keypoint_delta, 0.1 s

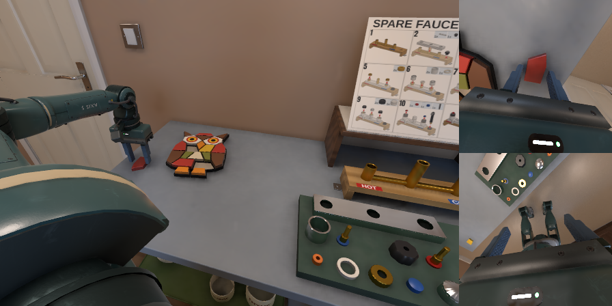R 259 85 105, 0 100 0, 71 0 -71, 110. L -296 411 566, 1 100 0, -98 1 19, 49. Base. Head 45 34. Camera 437, 0 57 82, 100 0 0

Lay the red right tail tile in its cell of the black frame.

R500500500 L500504500500500500500500500 B500500500
